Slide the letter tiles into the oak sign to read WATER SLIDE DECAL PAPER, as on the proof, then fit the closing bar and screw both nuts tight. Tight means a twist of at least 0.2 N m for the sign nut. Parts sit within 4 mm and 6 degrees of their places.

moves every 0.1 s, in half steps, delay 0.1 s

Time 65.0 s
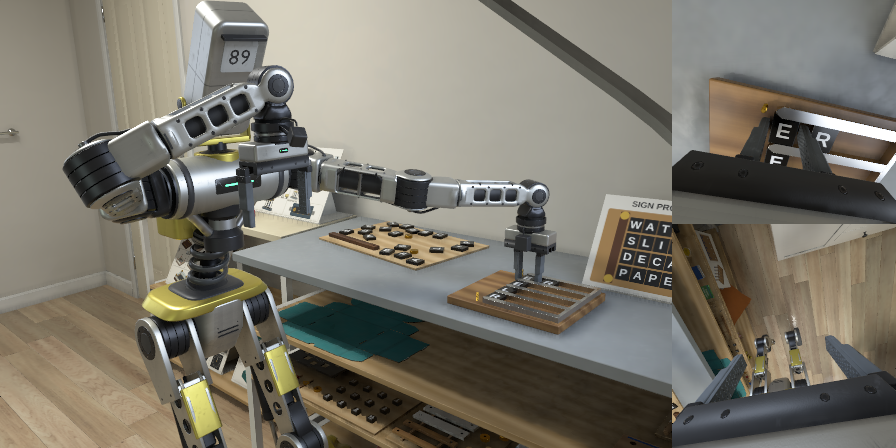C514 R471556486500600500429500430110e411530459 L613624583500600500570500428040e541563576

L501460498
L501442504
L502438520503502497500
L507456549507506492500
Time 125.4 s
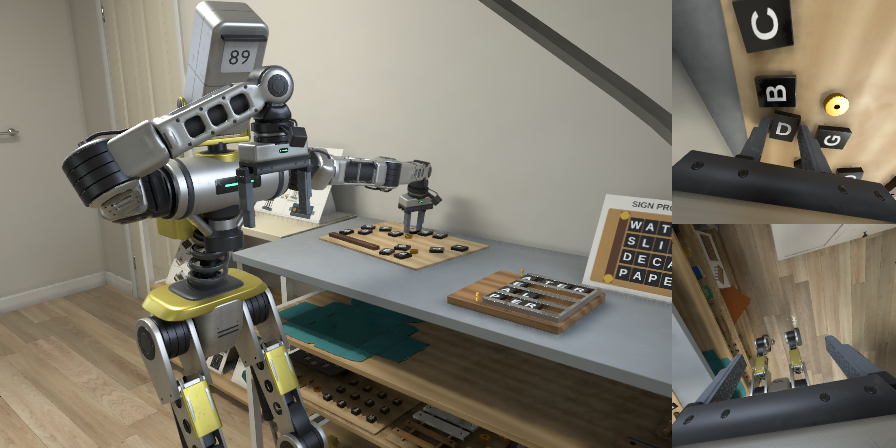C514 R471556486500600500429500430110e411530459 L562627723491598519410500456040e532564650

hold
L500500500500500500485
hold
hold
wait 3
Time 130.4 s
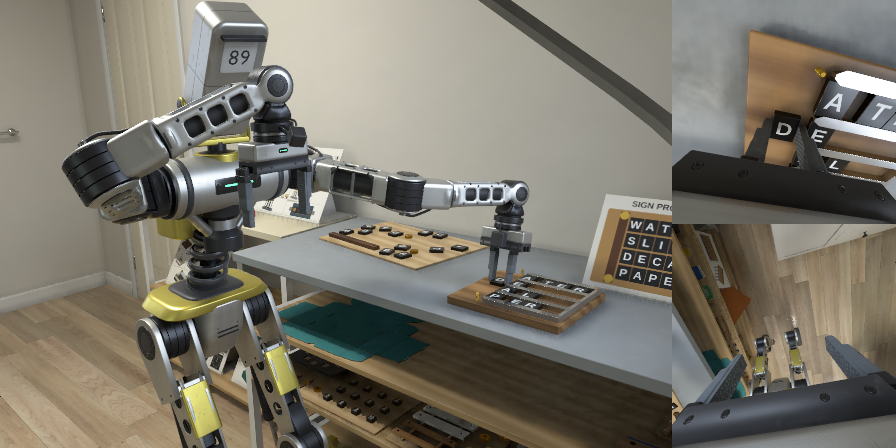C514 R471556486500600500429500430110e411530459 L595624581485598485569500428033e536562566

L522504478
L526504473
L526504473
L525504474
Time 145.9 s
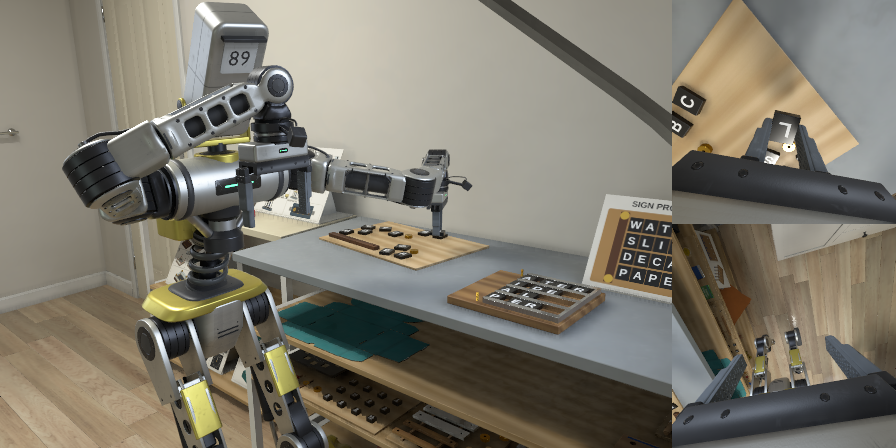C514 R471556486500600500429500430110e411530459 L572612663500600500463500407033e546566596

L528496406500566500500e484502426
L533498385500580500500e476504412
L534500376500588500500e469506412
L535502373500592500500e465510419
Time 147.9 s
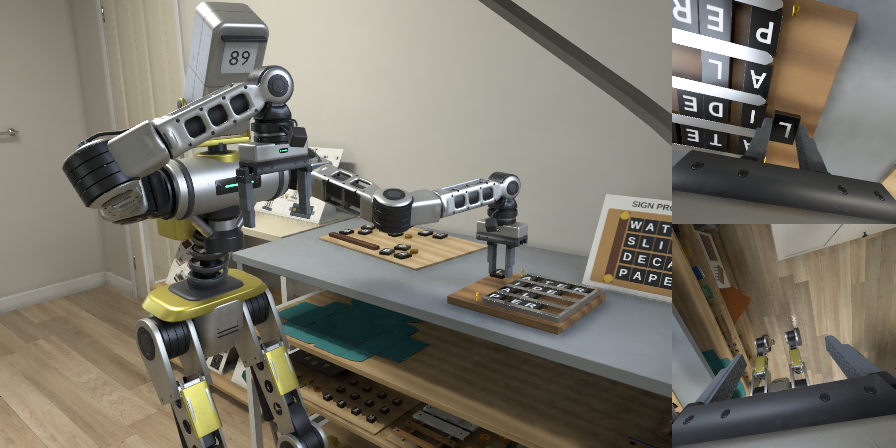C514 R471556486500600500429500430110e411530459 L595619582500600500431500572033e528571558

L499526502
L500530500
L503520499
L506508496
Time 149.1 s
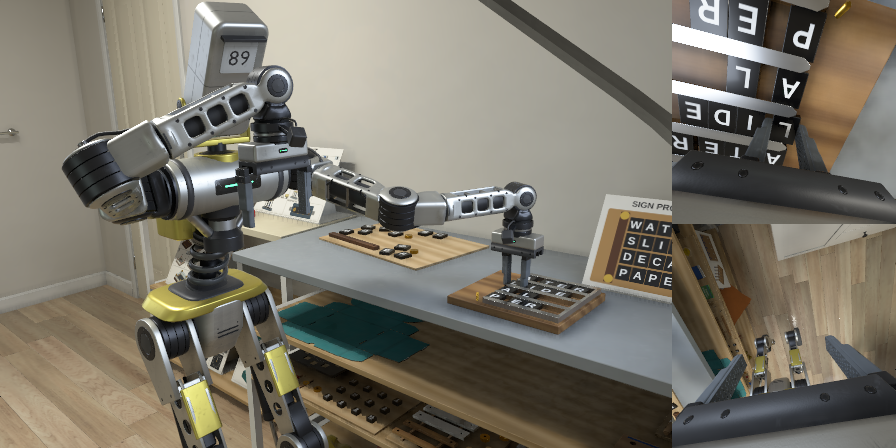C514 R471556486500600500429500430110e411530459 L603624575500600500430500572033e531571562

hold
hold
hold
L500500500
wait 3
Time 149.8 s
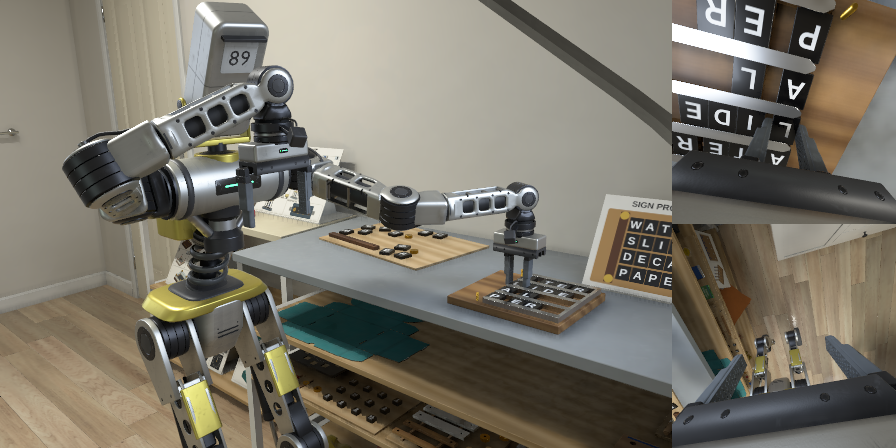C514 R471556486500600500429500430110e411530459 L603624574500600500430500572033e532570563

L500502500500500500515
hold
hold
hold
L500494500
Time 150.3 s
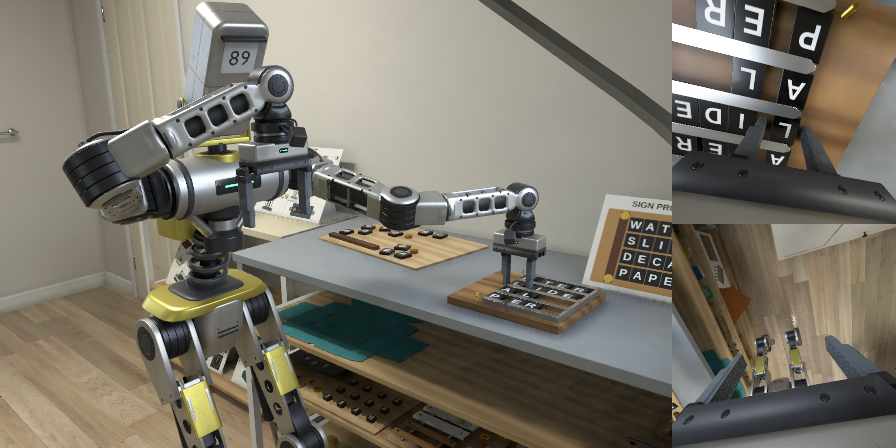C514 R471556486500600500429500430110e411530459 L603624574500600500430500572048e532570563

L501480498
L501462498
L499442502
L493442517500496500500
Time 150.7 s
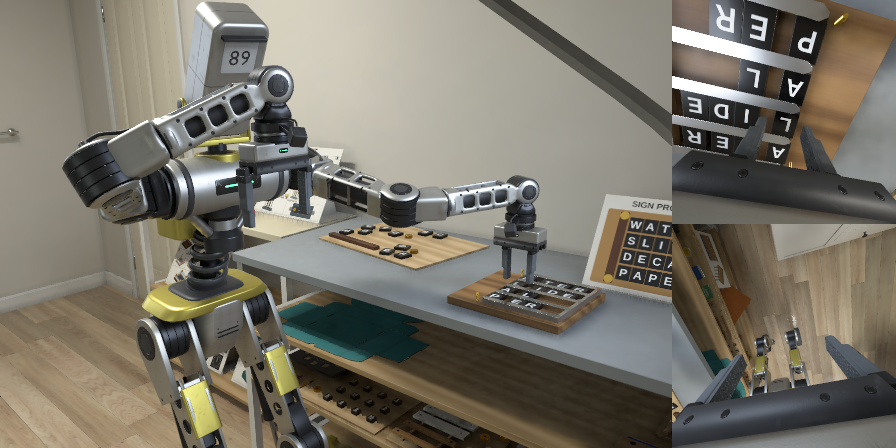C514 R471556486500600500429500430110e411530459 L603617574500600500430500572048e532567562

L480464542503488499500
L467490569503480497500
L457500595506474496500e487522489
L449500614508470496500e489520494
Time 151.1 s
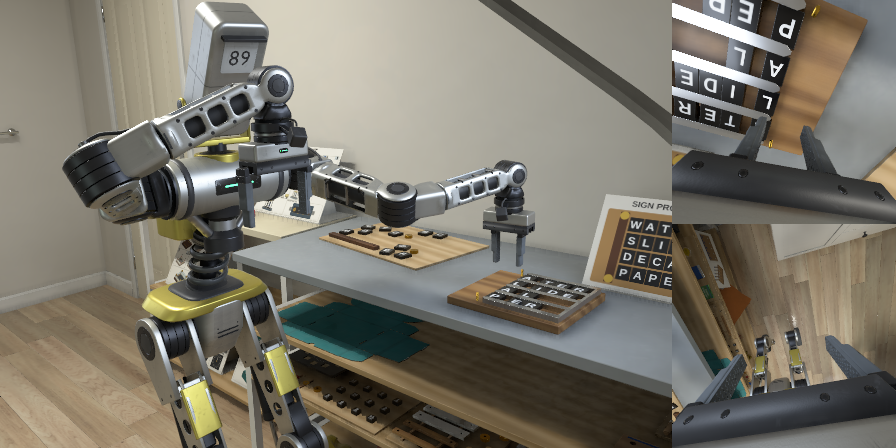C514 R471556486500600500429500430110e411530459 L598612585502600502423501564048e530568560

L444500621508468496500
L442500620508468496500
L444500621509468499500
L444500623509468499500
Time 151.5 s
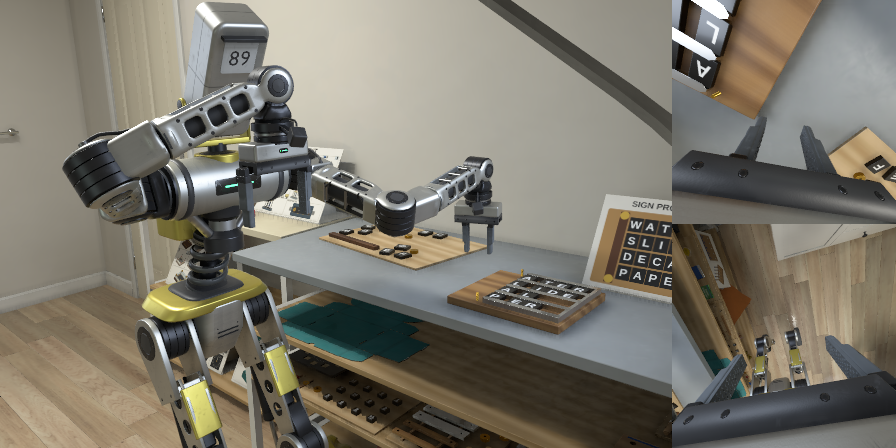C514 R471556486500600500429500430110e411530459 L585612614504600509409500541048e530574562

L444500623509468499500e521514538
L442500622509468499500e524510543
L442500622509468499500
L440500621509468499500
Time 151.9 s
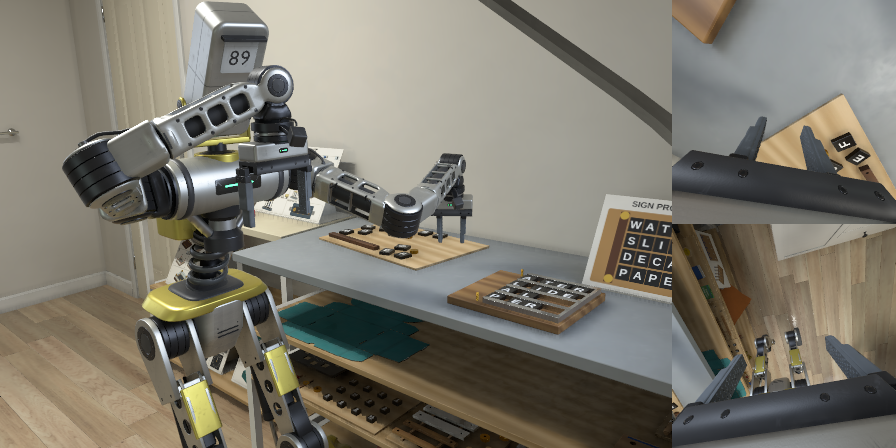C514 R471556486500600500429500430110e411530459 L573612640503599516402500519048e535577572

L439500619509466499500
L435498616510466501500
L428498611510468501500
L421500607510468501500
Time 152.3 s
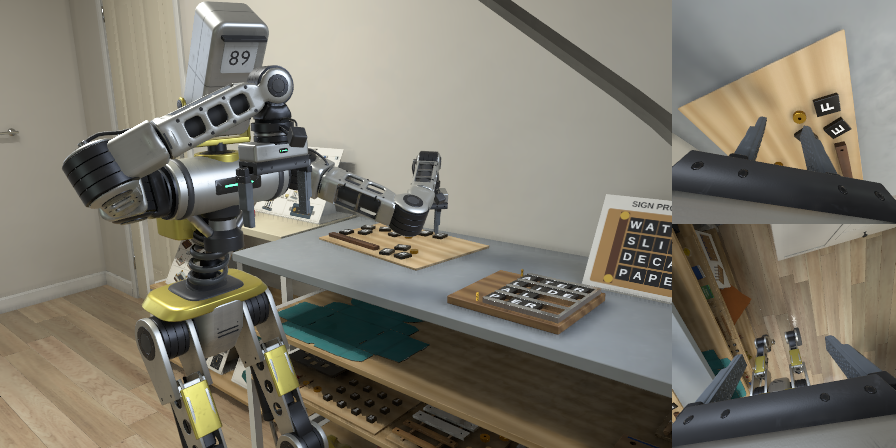C514 R471556486500600500429500430110e411530459 L560611662499598521400500497048e539579583

L416500603510466501500
L414498603510466501500e512500575
L414498603510466503500
L413498602508466502500
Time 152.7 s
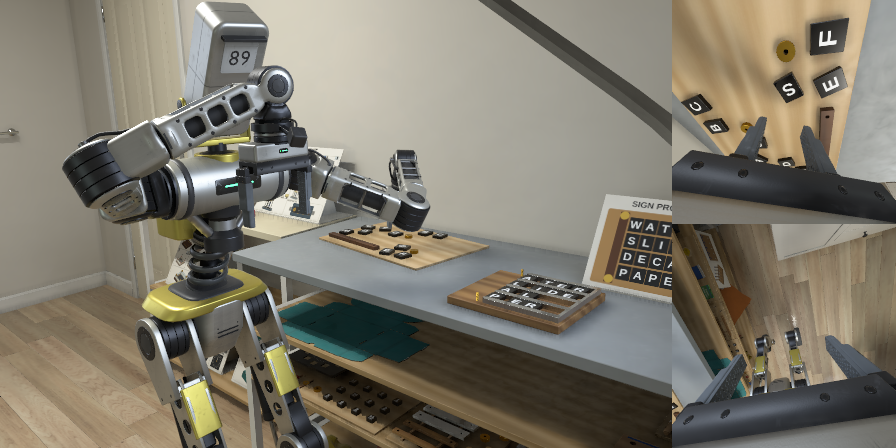C514 R471556486500600500429500430110e411530459 L540611688491596527405500469048e543580604

L413498602508466502500
L413498602509466505500
L415498601509466505500
L416500599509466505500
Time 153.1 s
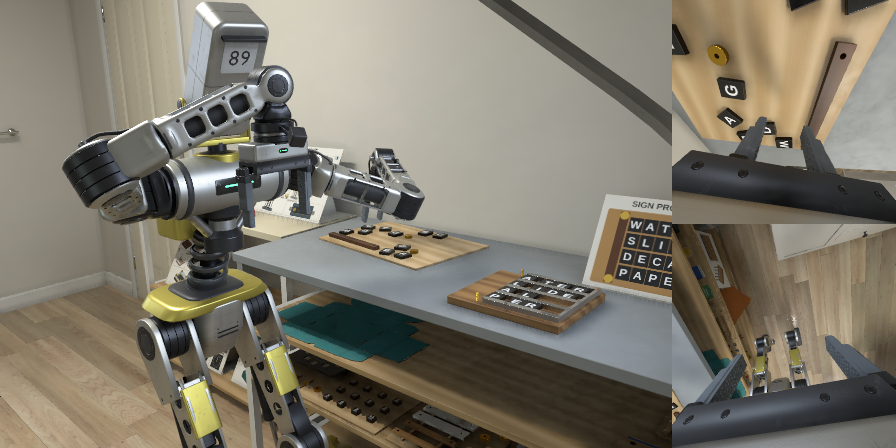C514 R471556486500600500429500430110e411530459 L523611707482594529414500448048e542579619

L417506595508468507500
L429518582506472506500
L452536558505480504500
L473546533504490501500
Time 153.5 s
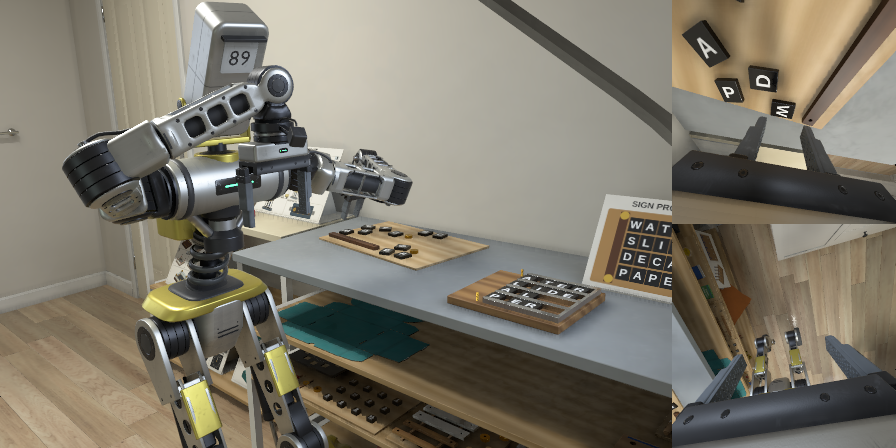C514 R471556486500600500429500430110e411530459 L507614726473592528428500431048e537573639

L489540513502496501500
L497524503
L500512500501500503500
hold
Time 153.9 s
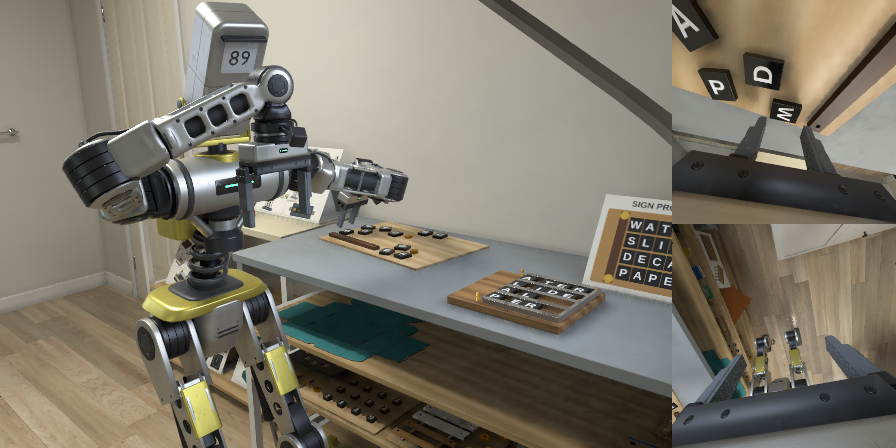C514 R471556486500600500429500430110e411530459 L504621729471591528430500428048e535572643

hold
hold
L503510499
L504522499
L504528501
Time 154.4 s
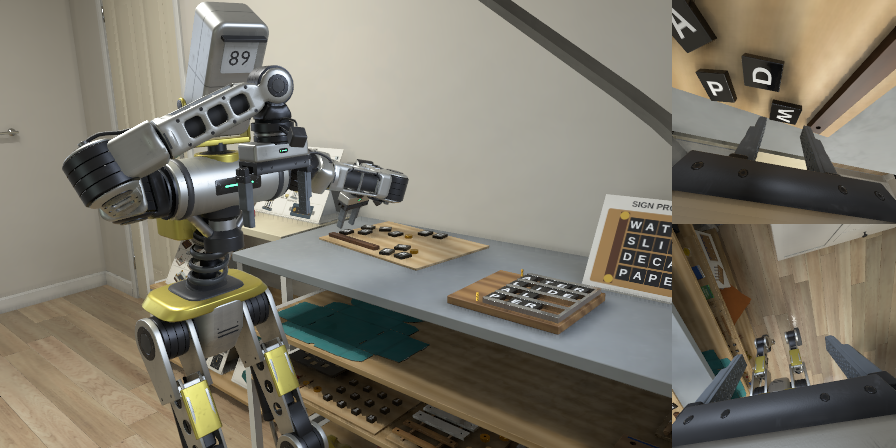C514 R471556486500600500429500430110e411530459 L505622729471591529430500428048e535572643

L502524501500498500500
L502514501
hold
hold
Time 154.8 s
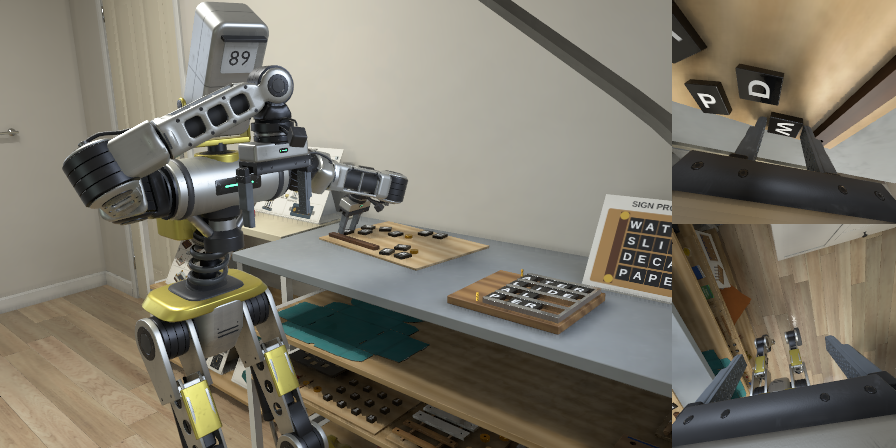C514 R471556486500600500429500430110e411530459 L505627729470591528431500428048e535573643

hold
L498500499500500500485
hold
hold
hold
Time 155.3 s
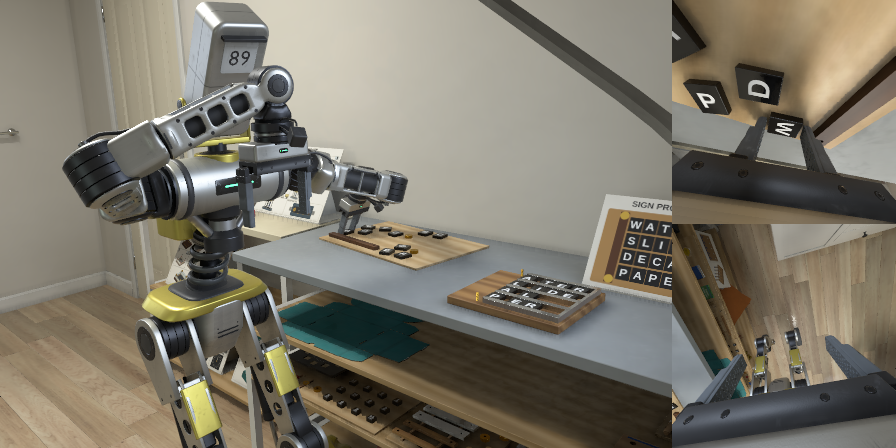C514 R471556486500600500429500430110e411530459 L505627729470591528431500428048e535573643

hold
hold
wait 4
L500492500
L500480500
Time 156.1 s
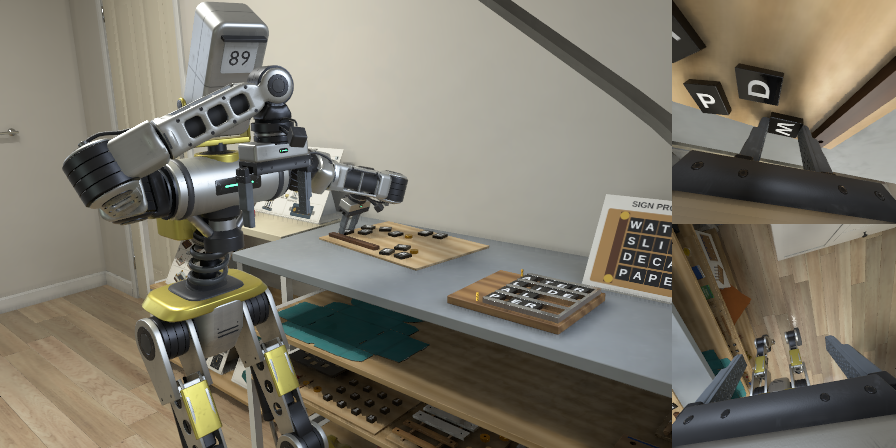C514 R471556486500600500429500430110e411530459 L505627729470591528431500428041e535573643

L500456500
L500430500
L504430493498496499500
L512452481498488499500
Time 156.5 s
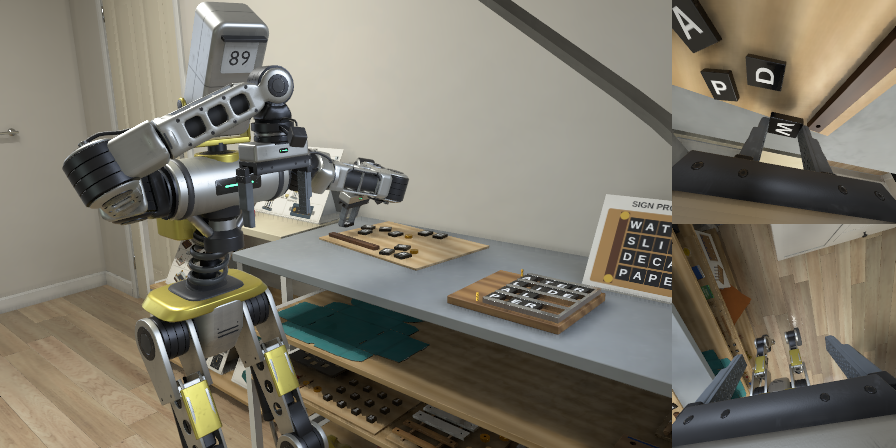C514 R471556486500600500429500430110e411530459 L505615729470591528431500427041e536571643

L529478455500472500500
L550494422500452500500
L566500399500436500500
L572502387500428500500
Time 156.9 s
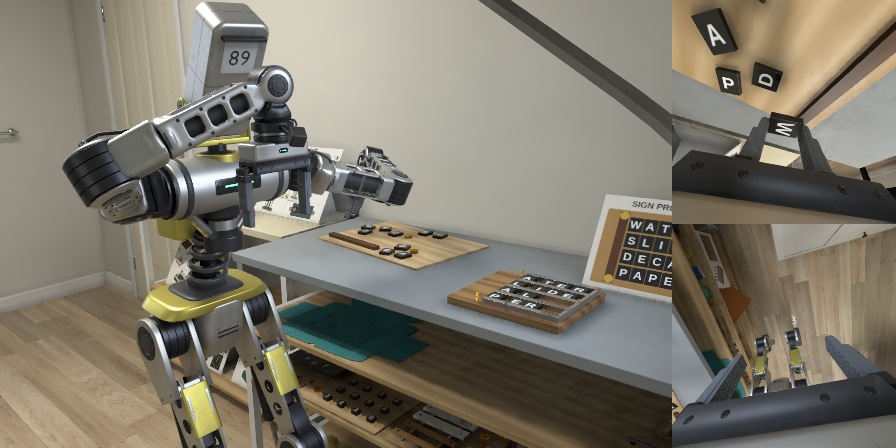C514 R471556486500600500429500430110e411530459 L511611719466591522447500415041e538574637

L576502382498426499500
L578502380498424499500e528470440
L579502378498424499500e534436433
L581500379498424499500e531420436
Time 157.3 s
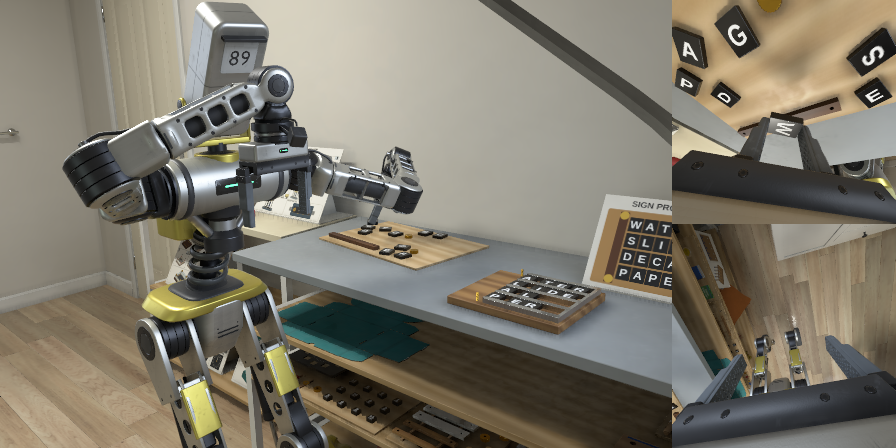C514 R471556486500600500429500430110e411530459 L527611695460591501499501400041e543574623

L583500380498424499500e523414442
L584500382498426499500e514408444
Re498500499 L584500382500426500500e506416449
L584500382500424500500e501428452
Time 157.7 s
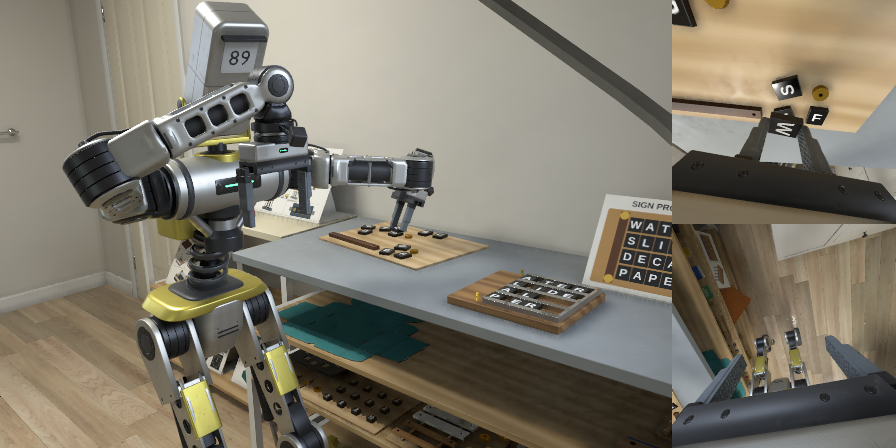C514 R471556486500600500429500430110e411530459 L547611666467592477557500418041e548552607

L585498385498424499490e497452451
L587498385498426499500e492470439
L587500385500426500500e491480436
L587500387500424500500e487480431
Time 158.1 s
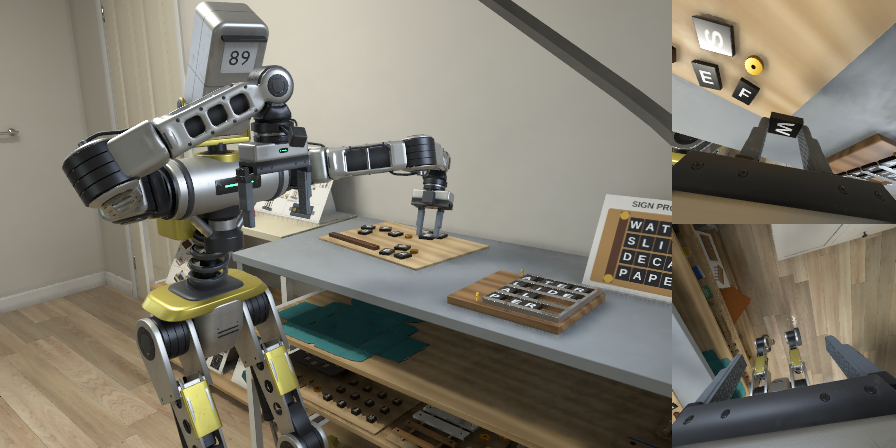C514 R471556486500600500429500430110e411530459 L566611641484592463592500460041e547544594

L587500387498424499500e481478429
L586500389498424499500
L588500390500424500500
L587500392500424500500
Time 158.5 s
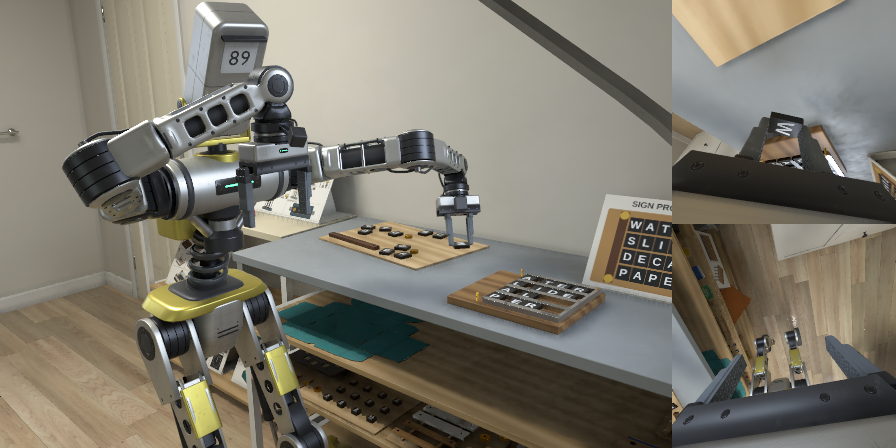C514 R471556486500600500429500430110e411530459 L582611619504591459600500508041e544541583

L582506396500428500500
L576516407500434500500
L559526429501448498500
L537534457501468498500
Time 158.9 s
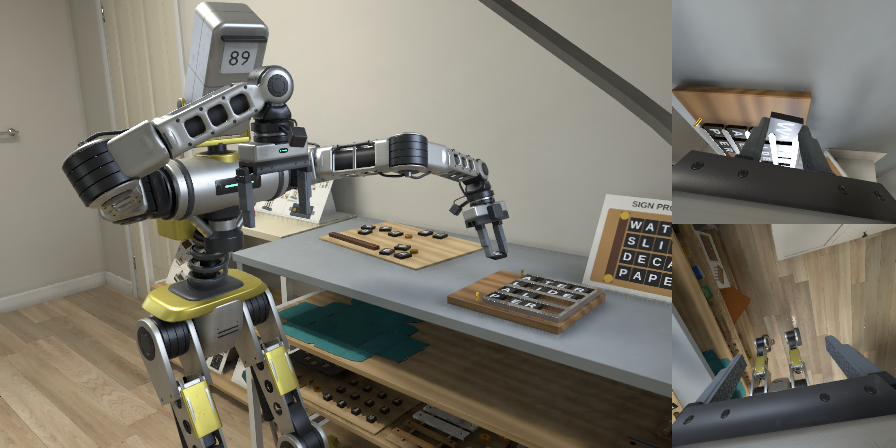C514 R471556486500600500429500430110e411530459 L600612597523591467582500558041e537542568

L517530480500484500500
hold
hold
hold
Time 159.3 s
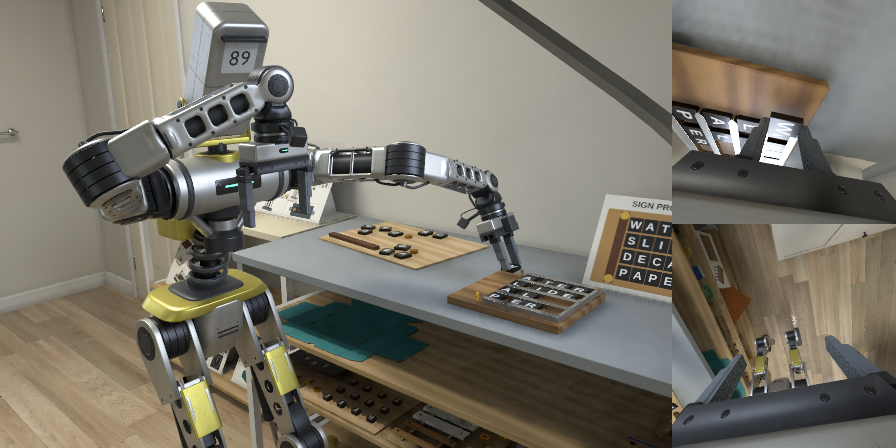C514 R472556486500600500429500430110e411530459 L605618591528591471572500570041e535545565

hold
L500504500
L500510500
L497522501
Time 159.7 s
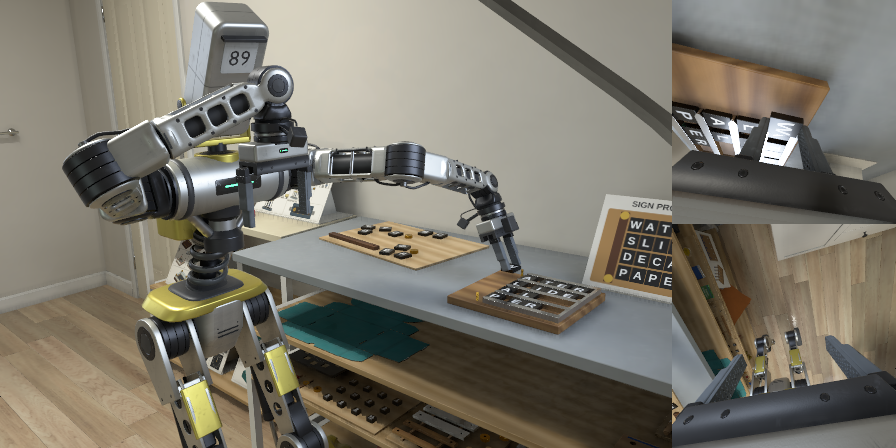C514 R471556486500600500429500430110e411530459 L605618591528591471572500570041e535546565

L497528501
L500524500
L500514500
hold
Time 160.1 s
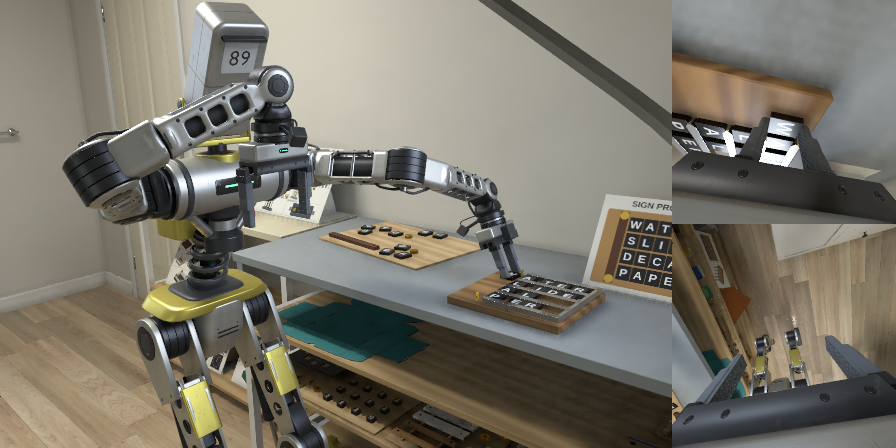C514 R471556486500600500429500430110e411530459 L605623591528591471572500570041e536549565

L499504502500498500500
hold
hold
L500500500500500500500
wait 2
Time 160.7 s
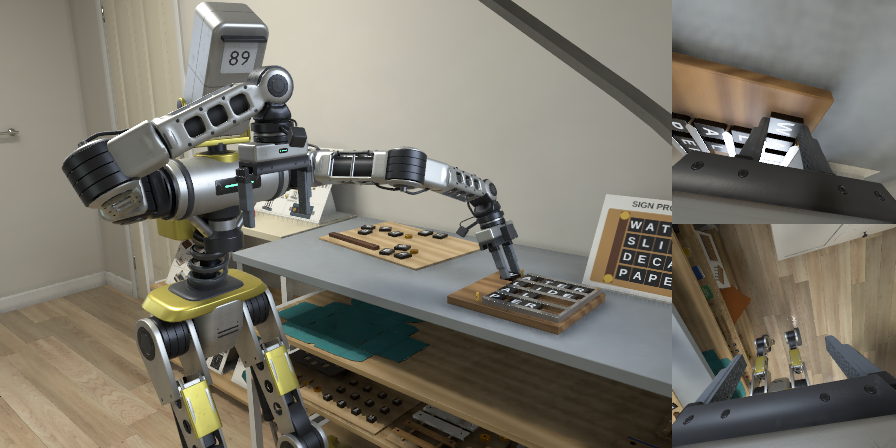C514 R471556486500600500429500430110e411530459 L605623591529591470571500570041e536548565

hold
L500500500500500500514
L500500500500500500507
hold
hold
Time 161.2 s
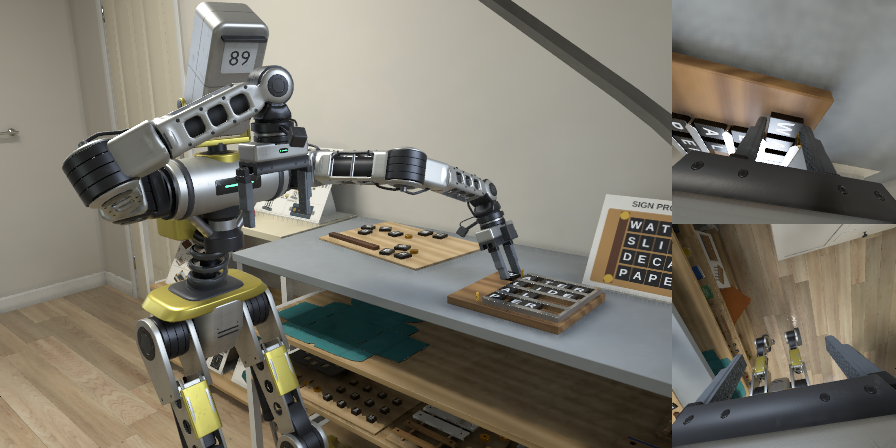C514 R471556486500600500429500430110e411530459 L605623591529591471571500570048e536549565

L500492500
L500472500
L500462500502502501500
L497476501502506501500
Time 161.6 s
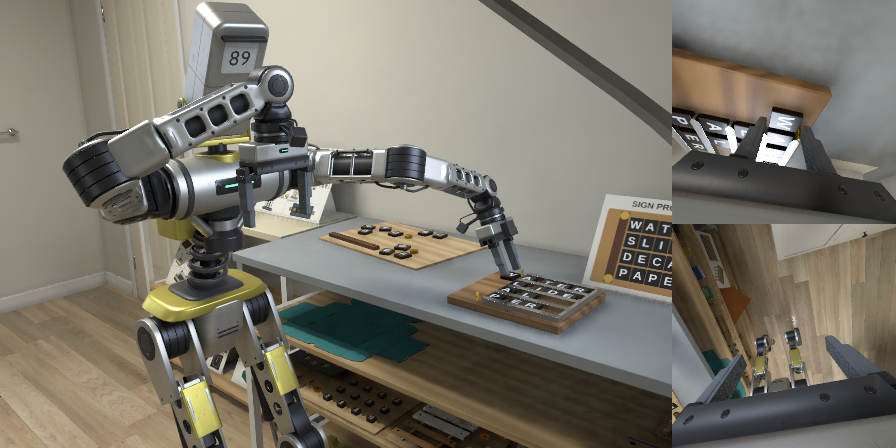C514 R471556486500600500429500430110e411530459 L605618591528591471572500570048e535546564

L495494503503516503500
L489500507508538507500
L483502513514560509500
L477504518518578508500
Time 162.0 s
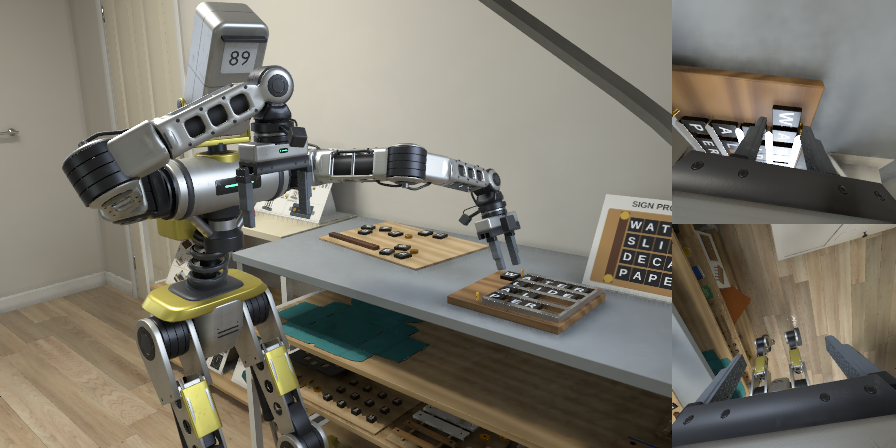C514 R471556486500600500429500430110e411530459 L602617592517594470588500548048e537547567

L474504521523590507500e511514518
L474502523526594504500
L477500524525592500500
L480502523525592495500
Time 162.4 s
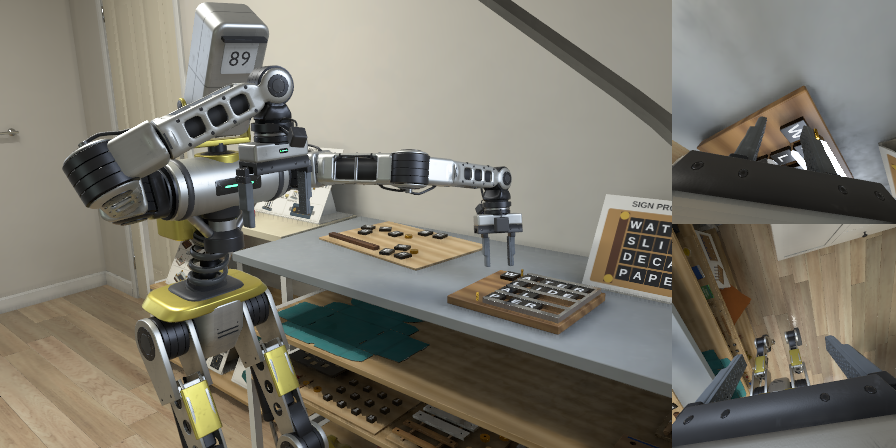C514 R471556486500600500429500430110e411530459 L598618597499598482600499491048e538550569

L482504524521588492500e483512474
L487502521518576491500e483504474
L491502516513558492500
L496508507508532494500
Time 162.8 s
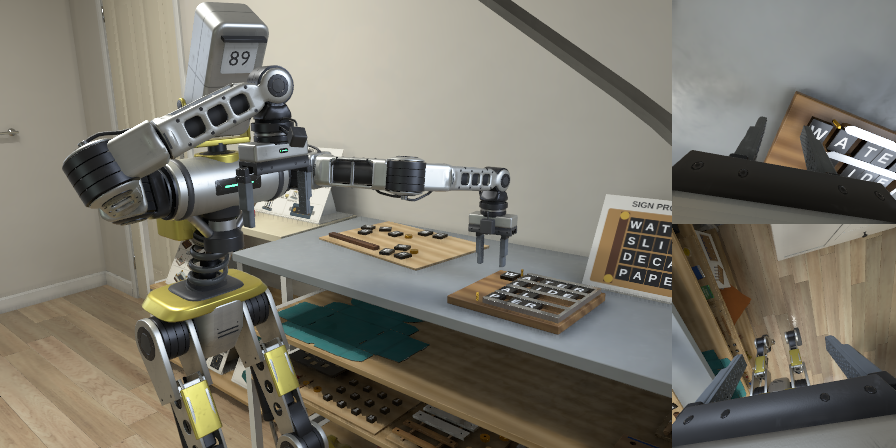C514 R471556486500600500428500430110e411530459 L594619602499600499574500433048e535553563

L499516504503514499500
L499530502500504500500
L502532501
L501518498
